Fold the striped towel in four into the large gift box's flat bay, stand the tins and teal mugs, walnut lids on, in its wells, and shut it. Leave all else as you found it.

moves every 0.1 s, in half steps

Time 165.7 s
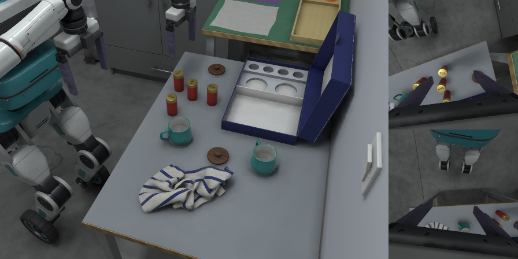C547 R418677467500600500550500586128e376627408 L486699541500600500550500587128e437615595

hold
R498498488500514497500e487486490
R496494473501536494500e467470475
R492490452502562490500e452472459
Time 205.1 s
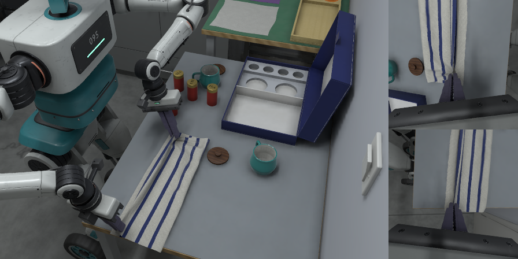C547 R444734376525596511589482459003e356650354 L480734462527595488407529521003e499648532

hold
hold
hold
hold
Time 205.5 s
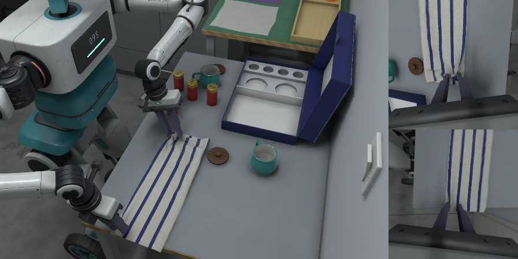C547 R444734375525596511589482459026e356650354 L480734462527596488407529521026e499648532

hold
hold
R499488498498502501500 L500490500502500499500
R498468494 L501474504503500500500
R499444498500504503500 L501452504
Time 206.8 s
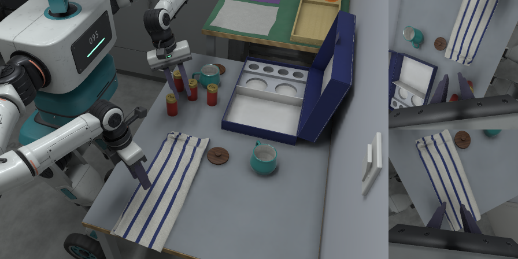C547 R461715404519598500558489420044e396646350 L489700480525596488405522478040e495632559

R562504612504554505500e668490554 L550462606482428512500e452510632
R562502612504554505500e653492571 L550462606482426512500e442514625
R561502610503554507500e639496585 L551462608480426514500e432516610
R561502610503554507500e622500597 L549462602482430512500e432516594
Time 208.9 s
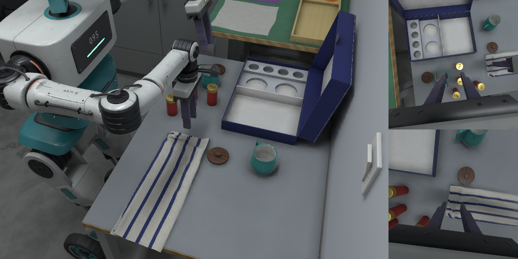C547 R493716461503600494468495406044e456645399 L509685522520597485468492406046e470638601

R501522502501500502500
R500546503503502503500
R500564503501502504500
R500570503501502504500
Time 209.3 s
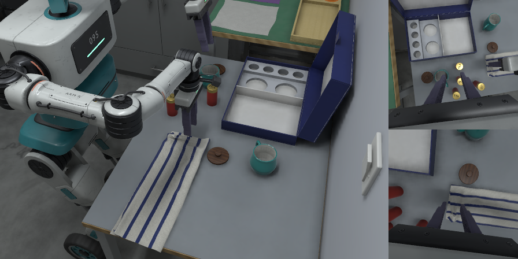C547 R493727462500600495467495406044e456650400 L509685522520597485468492406046e470638601

R500566503503502503500
R500556500
R500542500
R500530500500500500491
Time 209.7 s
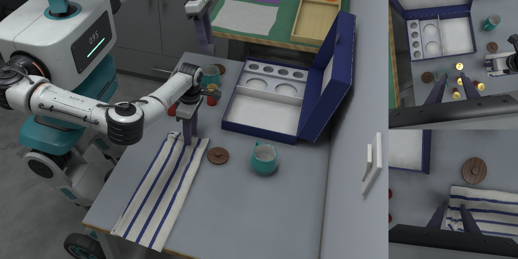C547 R493738462499600496466496406044e456657401 L509685522520597485468492406046e470638601

R499516498
R498512494500500500483
R495512491498500501500
R494510489497500503474
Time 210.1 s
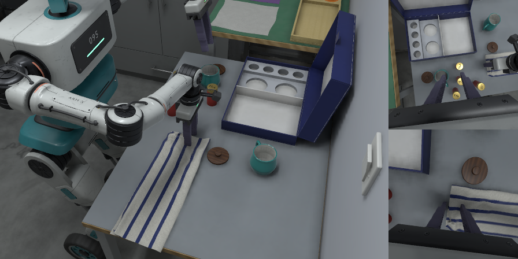C547 R493738462499600497466497406044e456657400 L509685522520597485468492406046e470638601

R494510487494500502500
R492510484494500502465
R492512481493500503500
R491512476491500505460
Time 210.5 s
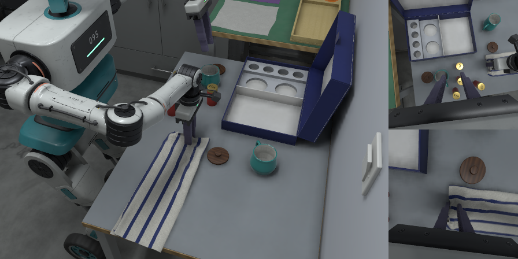C547 R492738460498600494466494406013e456657400 L509685522520597485468492406046e470638601

R493510482491500505490
R495512491493500503495 L503500500
R493512488493500503500
R491512486493500503500
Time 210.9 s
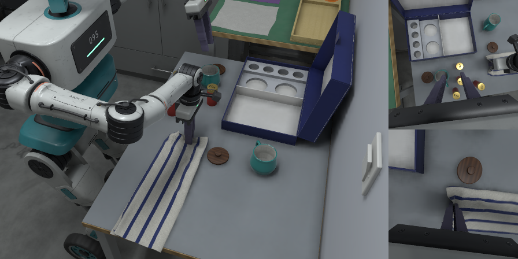C547 R492738459497599490466490407004e456656401 L509684522520597485468492406046e470638601

R493512488
hold
hold
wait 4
R493496485508500494500
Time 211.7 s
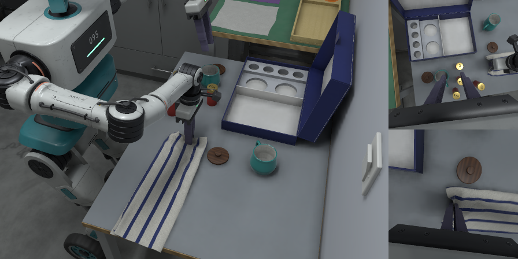C547 R492738458498599490466490406003e456656402 L509685522520597485468492406046e470638601

R490478482521500485500
R492458481534500478500
R494442479538500474500
R492434471538502477500
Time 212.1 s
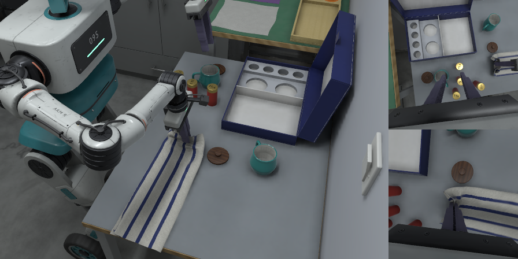C547 R490728453515598515467519408003e446655381 L509684522520597485468492406046e470638601

R488432460536500484500
R486434454534500488500
R486440454531500490500
R490452462523500494500
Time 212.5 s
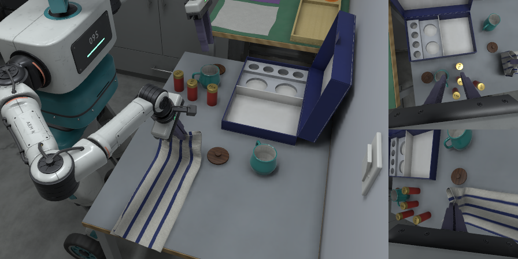C547 R487714444524590537469543415003e425654362 L509684522520597485468492406046e470638601

R493466472516500495500
R497482487
hold
R500500500500500500500
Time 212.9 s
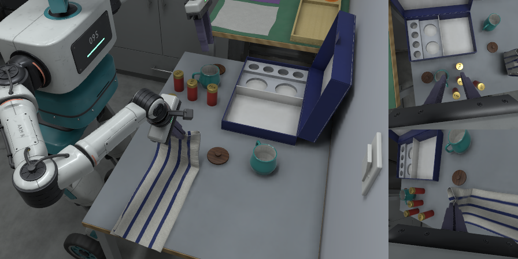C547 R486711441526587542470548418003e418654358 L509684522520597485468492406046e470638601

hold
hold
hold
hold
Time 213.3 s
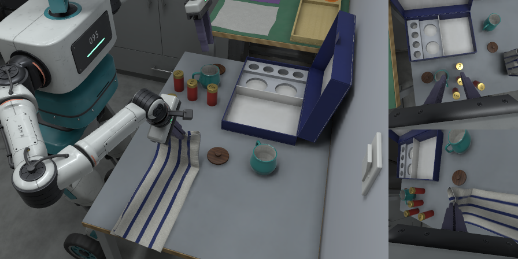C547 R486711441526587542470548418003e418654358 L509684522520597485468492406046e470638601

hold
hold
hold
hold
hold
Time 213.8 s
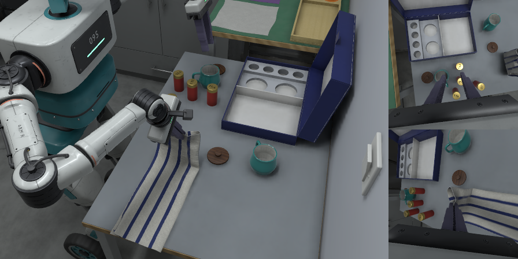C547 R486711441526587542470548418003e418654358 L509684522520597485468492406046e470638601

R505514516498500501500
R511526535494500502500
R515534547491500502500
R516536551490500503500e562500542
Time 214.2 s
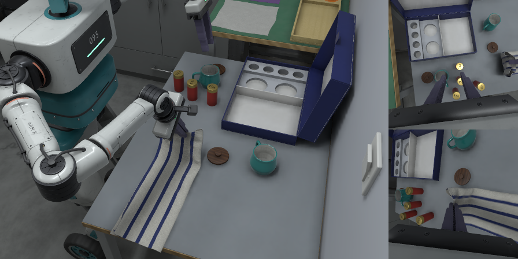C547 R489716449524590538469544415003e426656362 L509685522520597485468492406046e470638601

R516532549490500503500
R515522544491500502500
R513516541493500501500
R512512537494500502500
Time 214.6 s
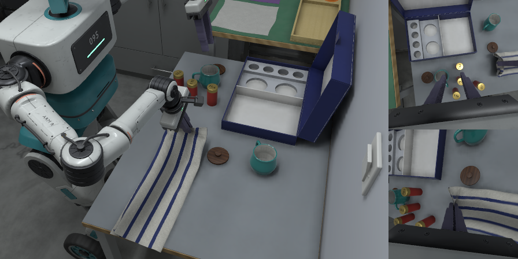C547 R492721459522592532469537413003e437656372 L509684522520597485468492406046e470638601

R511508532494500502500
R510506528496500501500
R505504516
hold
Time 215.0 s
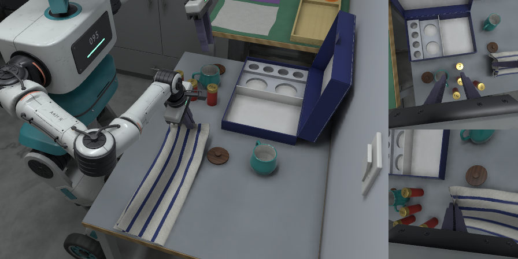C547 R494722463521593529468535412003e443656378 L509684522520597485468492406046e470638601

R500500500500500500500
hold
hold
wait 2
R503500507
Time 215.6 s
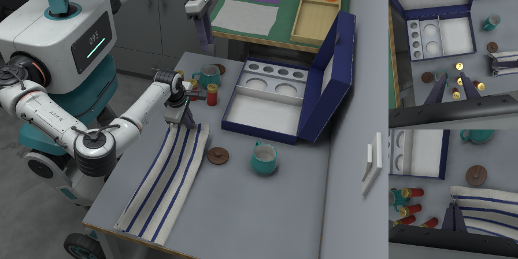C547 R494722463521593529468535412003e443656378 L509684522520597485468492406046e470639601

R504500515
R506500521
R506498521
R506498521499500498500
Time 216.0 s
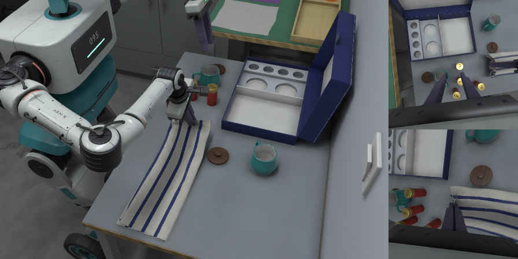C547 R495722468521593529468534412003e446656381 L509685522520597485468492406046e470639601

R506498513
R497488493504500499500
R488474469510500497500
R481460445516500495500
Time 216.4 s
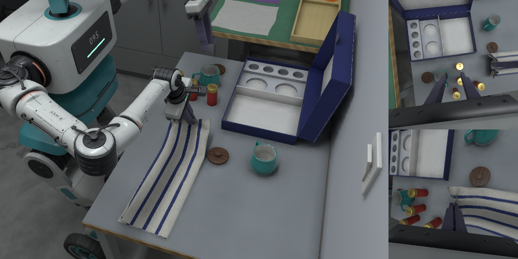C547 R494718464523591533469539413003e443655378 L509685522520597485468492406046e470639601

R476452432521500494500
R474450426522500492500
R474452423525500493500 L499500496
R473456422528498490500 L492502478501500502500
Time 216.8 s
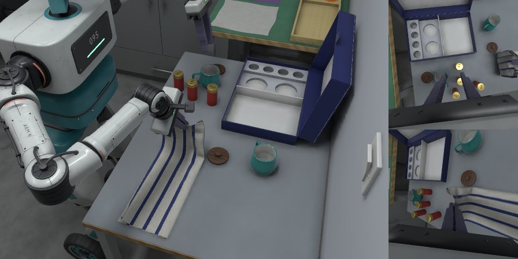C547 R488708448529582549472556422003e423656360 L509685521520597485468492406046e470638600

R471462420531498490500e375502444 L486504454
R473464419531498490500 L478506422503500503500
R474466418531498490500 L472510399504500505500
R472478415530500489500 L468510384504500505500e570464399
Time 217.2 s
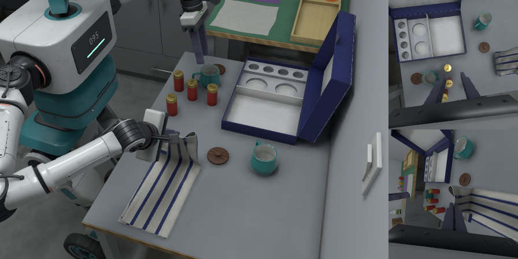C547 R482700430534567566478574437003e395657350 L504686503517598487468493406046e481634588

R471492413528500490500 L467510380502500506500e562462386
R472510415522498492500 L464510380502500506500
R472526417518498493500 L465512381502500506500
R471536420516498495500 L467516383501500504500
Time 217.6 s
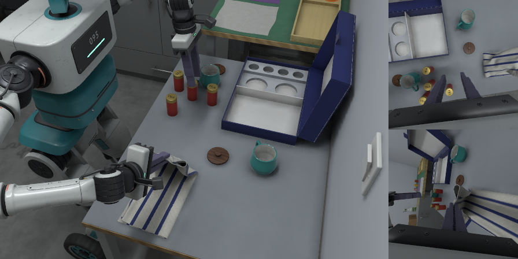C547 R476703411538553576482585450003e378657350 L496689477513599490468495405046e494628562

R473538422515498493500 L466518386501500504500
R476544426512498496500 L466526391503502503500
R477552431507498497500 L467534396500502503500
R478556438504498499500 L468540400498500501500
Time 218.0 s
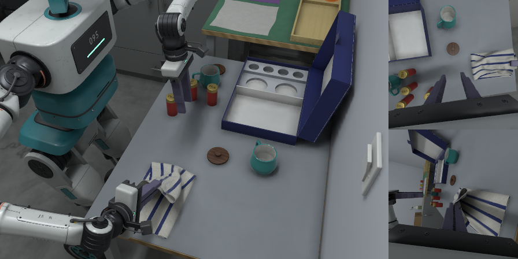C547 R470713395538545581486589457003e374658350 L489695453510599492468495405046e496628536

R479556442503500500500 L469544404498500501500
R482554450502500499500 L468548407
R485552456 L468550410498500501500
R487548462 L469550412498500501500
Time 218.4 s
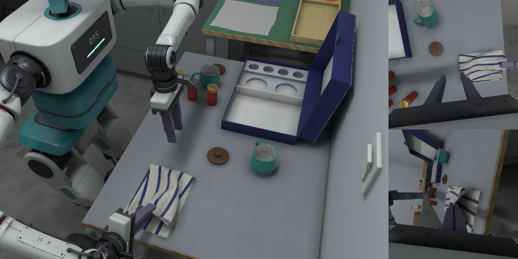C547 R466725384539544581486590458003e376662350 L482706433509599493469496405046e493633514

R489546468 L470548416498500501500
R491540474 L476538432
R494534479 L485526453
R496520488 L494514477
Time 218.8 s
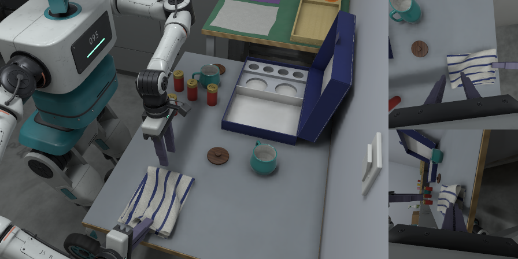C547 R465733379539544581486590458003e379666351 L477713420509599492469496405046e487639499

hold
hold
hold
hold
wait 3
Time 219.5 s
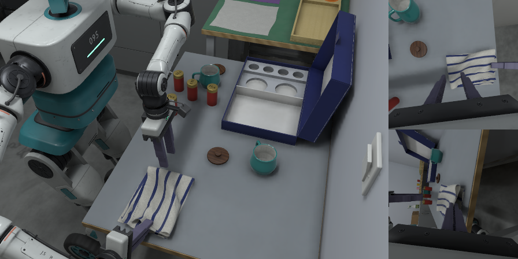C547 R465733379538544581486590458003e379667351 L477713420509599492469495405046e486639499

hold
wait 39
R500500497500500500523 L502516499
R499498496 L503536500
R498498494 L501552502498502501500
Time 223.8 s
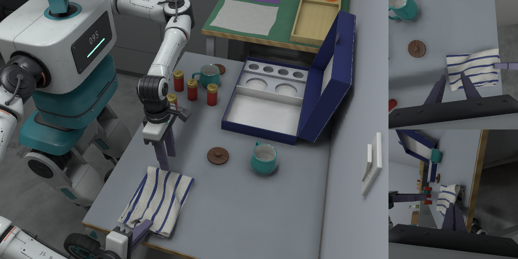C547 R464733378538544581486590458003e379667351 L477718420509599492468495405046e486641499

R498498494503500500500 L501562502
R498496494 L503564503500502500500
R496498488498500501500 L503562503
R491490474494500502500 L503552500
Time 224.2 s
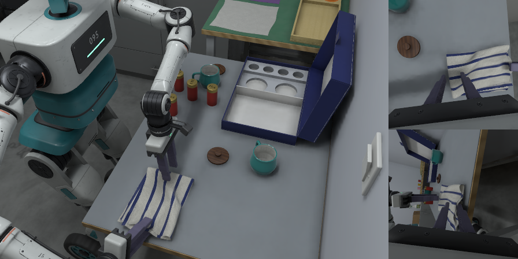C547 R464732376538544581486590458026e379667351 L478732421508599492467495406046e487648498

R488478463491500502500 L500540500
R485462456487500503500 L500530500
R485448453479498506500 L499522498500500500492
R488428463469498512500 L499514498
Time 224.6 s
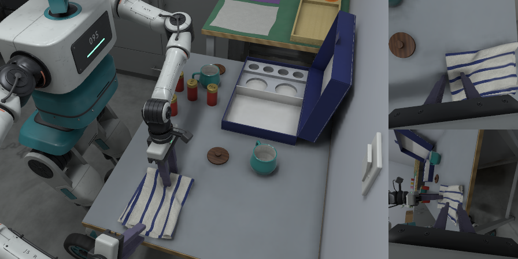C547 R461722366536556575483583447026e375661350 L478738420508599492467495406046e486652498

R493414475457500514500 L499506496498500501483
R499410483450502512500 L497506493
R506412488446504510500 L497506493500500500483
R515422496441506504500 L498506494500500500500
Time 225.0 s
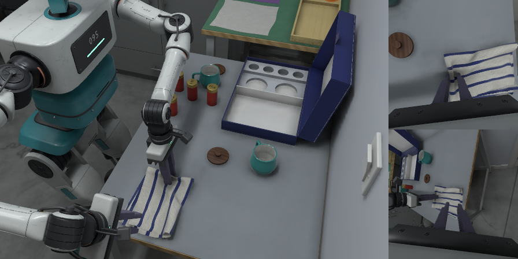C547 R461703363532583547475555420026e367651351 L477737419508599491467494406022e486653497

R524432504438508499500 L497508493498500501490
R530442509437510495500 L496506488496500501490
R534446511438510491500 L495508491496500501493
R532454510447508492500 L496508488496500501494
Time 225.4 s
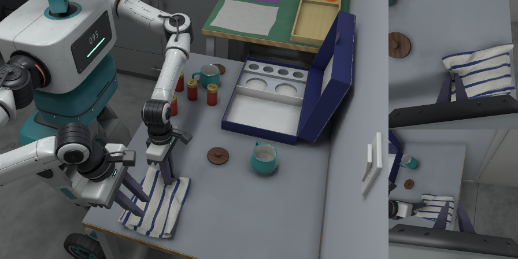C547 R467690366538593502471514405026e370649350 L477737418507599488468491406011e486653497

R525462505458506493500 L496508488496500501495
R514480501476504496500e527496496 L496508488496500501495
R506494501493502498500 L496508488496500501494
L495508491
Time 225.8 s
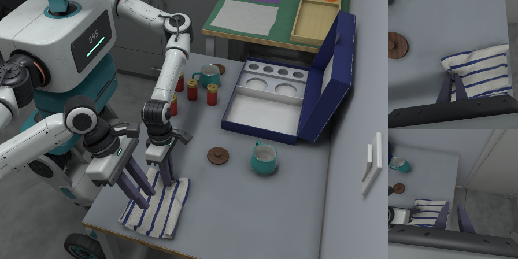C547 R470686366540591486468500405026e376649349 L476737416507599486468489406010e486653497

L496508495498500501500
L496508495
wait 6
R500502497
hold
hold
hold
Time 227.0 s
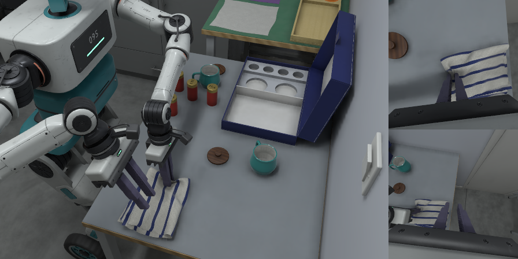C547 R470686366540591487468500405026e376649349 L476737416506599486468489406010e486653497

L497498497502500499500
L497488500504500499500
L500480503507500499500
L504474505509500498500
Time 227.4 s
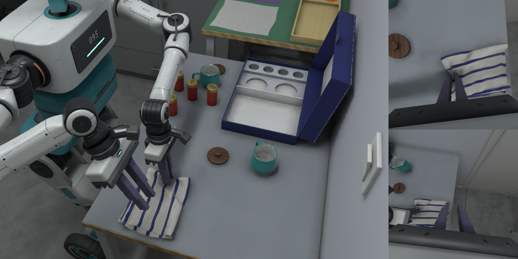C547 R470686366540591487468500405026e376649349 L476734416507599490467493406010e485652495

L504474505507498497500
L501478504507498497500
hold
hold
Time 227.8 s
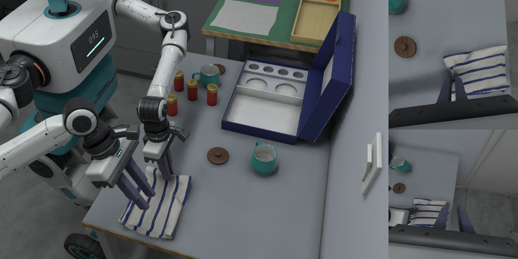C547 R470686366540591487468500405026e376649349 L476731417509599494468497405010e483649493

L500500500
hold
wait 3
L500514500494502502500
L499526498488502504500
